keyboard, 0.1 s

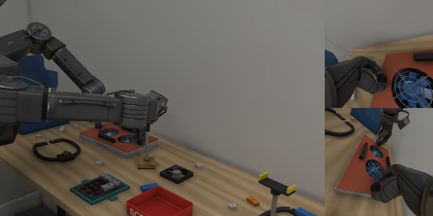R -67 588 1390, 0 100 0, -45 0 89, 20, tips 12 21 105, 20 54 105, 6 54 105, -8 34 55, -18 33 50. L -246 587 1542, 0 100 -1, 12 0 -99, 21, tips 13 -23 104, 20 -57 106, 5 -57 105, -8 -34 55, -18 -33 50. Base. Camera 629, 1 31 95, 100 -3 0

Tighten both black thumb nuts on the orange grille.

R> e8 x16 thumb 0 2 -1 index 0 -2 0 L> a1 e8 x17 thumb 0 -3 -2 index 0 1 -1
